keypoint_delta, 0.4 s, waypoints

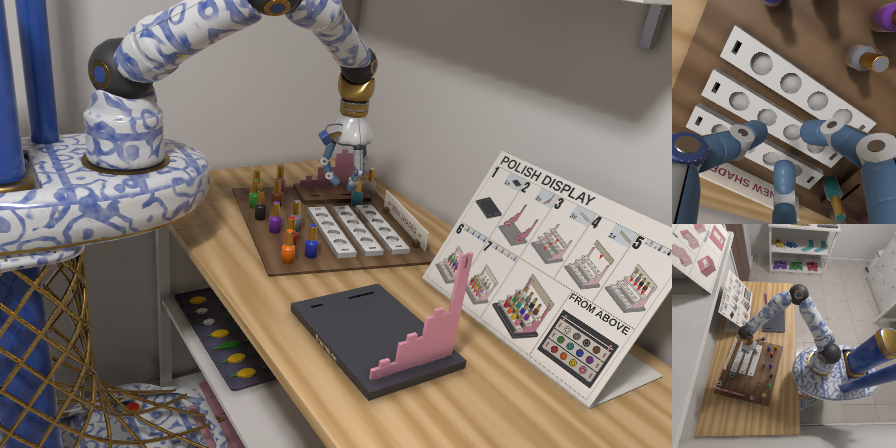R 70 484 1255, 1 100 0, -37 1 93, 30, tips 0 -23 147, 20 11 146, -20 12 146. Base. Camera 626, 4 42 90, 100 -10 0

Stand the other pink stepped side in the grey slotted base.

R477493645496500495497499505t500500500i500500500m500500500 B500500500
